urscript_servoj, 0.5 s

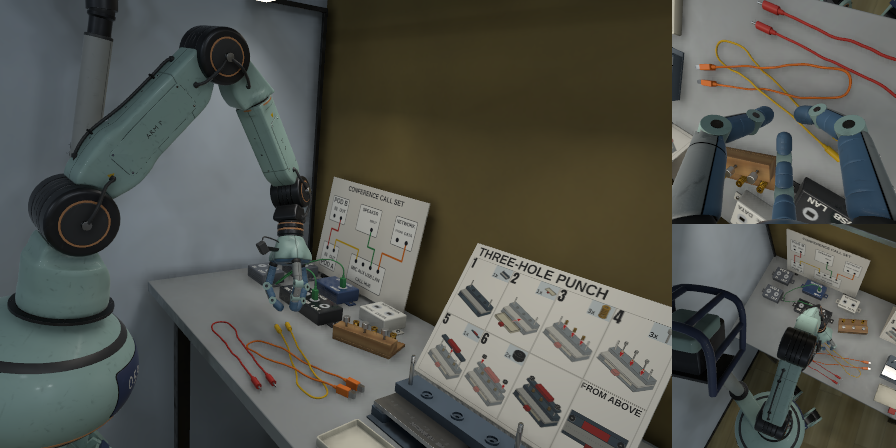R joints -32 27 114 -35 51 -44, 359 127 102, 0 -43 -90, -23 88 -42, 26, tips 0 -21 147, 18 10 146, -18 10 147. Torso joints 257. Base. Camera 242 -911 539, 19 95 -23, 98 -18 7
servoj([-0.5510, 0.4784, 1.9957, -0.6065, 0.8849, -0.7736])
rq_move(209)
set_thumb([0.000, -0.021, 0.147])
set_index([0.018, 0.010, 0.146])
set_middle([-0.018, 0.010, 0.147])
set_torso([0.257])
set_base([0.000, 0.000, 0.0000])

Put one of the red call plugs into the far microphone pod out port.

servoj([-0.6205, 0.5259, 2.3263, -1.1611, 0.8754, -0.1724])
set_thumb([0.000, -0.020, 0.146])
set_index([0.018, 0.009, 0.146])
set_middle([-0.018, 0.011, 0.147])
